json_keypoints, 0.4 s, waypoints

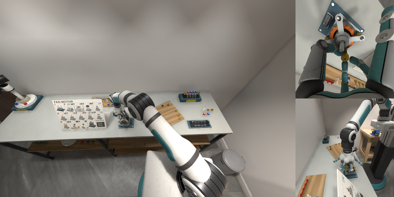R 507 510 951, 0 0 -100, 13 99 0, 25, tips 0 -20 132, 110 -36 131, 13 16 133, -12 17 133, -109 -36 133. Base. Camera 20 200 1808, 64 7 -76, 12 -99 0
{"arm": {"points": [507.2, 510.6, 1070.6, 503.9, 487.8, 950.7, 510.0, 532.5, 950.5], "thumb": [0.0, -20.4, 132.5], "index": [110.3, -35.6, 131.4], "middle": [12.5, 16.4, 132.5], "ring": [-11.8, 16.9, 132.8], "little": [-109.1, -35.5, 132.7]}, "base": [0.0, 0.0, 0.000]}

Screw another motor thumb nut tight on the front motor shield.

{"arm": {"points": [510.0, 490.1, 1114.7, 506.0, 464.6, 994.8, 513.2, 514.3, 994.6], "thumb": [0.0, -23.4, 132.5], "index": [112.3, -36.3, 130.0], "middle": [13.5, 18.4, 132.5], "ring": [-13.8, 18.9, 132.8], "little": [-111.7, -36.6, 130.1]}}
